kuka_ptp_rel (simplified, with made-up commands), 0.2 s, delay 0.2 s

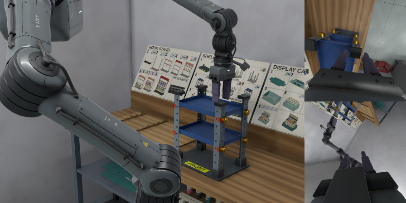R joints 15 63 -52 79 -62 70 128, 312 -283 340, -2 100 0, -74 -1 -68, 38. L joints 90 29 -118 73 -64 8 -93, 565 254 332, -2 2 -100, -75 -66 0, 48. Torso joints 771. Base. Camera 318 -1215 754, -1 96 -28, 100 0 -1

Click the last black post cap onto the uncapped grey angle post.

L: PTP_REL {A1 2.13, A2 0.61, A3 0.81, A4 1.30, A5 -2.11, A6 0.87, A7 0.26}
